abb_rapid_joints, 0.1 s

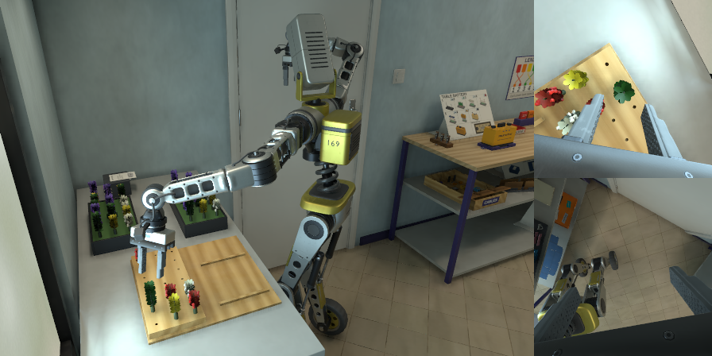R joints 10 129 17 104 -45 103 -158, 297 -358 475, 0 0 -100, 0 -100 0, 110. L joints 89 102 -101 66 82 -72 62, 216 757 156, -2 26 -97, 100 10 0, 47. Torso joints 458. Base. Camera -467 1410 839, 41 -81 -41, -89 -45 0
T_ROB_R: MoveAbsJ [10.0,128.6,17.4,104.1,-44.6,103.5,-157.6], vmax, fine, tool0;
T_ROB_R: g_MoveTo 110.0;
T_ROB_L: MoveAbsJ [88.8,102.2,-100.5,65.6,81.8,-71.9,61.7], vmax, fine, tool0;
T_ROB_L: g_MoveTo 47.5;
Set_torso [457.7];
Set_base [0.0,0.0,0.0];

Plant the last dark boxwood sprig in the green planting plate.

T_ROB_L: MoveAbsJ [88.6,102.1,-100.9,65.7,81.9,-71.4,62.0], vmax, fine, tool0;
Set_base [-0.1,0.0,0.0];
